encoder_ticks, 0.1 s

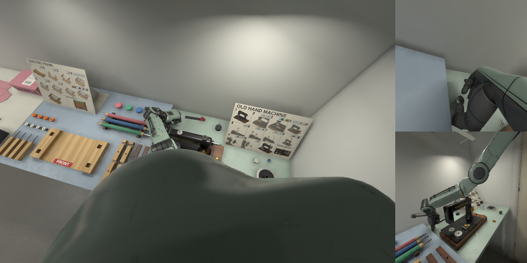R joints -4 31 39 -40 -66 91, 688 -73 29, 0 0 -100, 31 -95 0, 15, tips 22 32 128, 23 81 130, 8 53 90, -13 49 80. Torso joints 821. Base. Camera 91 -23 981, 43 -17 -89, -36 -93 0
2004,2406,2492,1597,1297,3083,15,22,32,128,23,81,130,8,53,90,-13,49,80,821,0,0,2048

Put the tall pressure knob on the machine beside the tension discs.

2004,2409,2482,1595,1303,3088,16,22,32,128,23,81,130,8,53,90,-13,49,80,821,0,0,2048
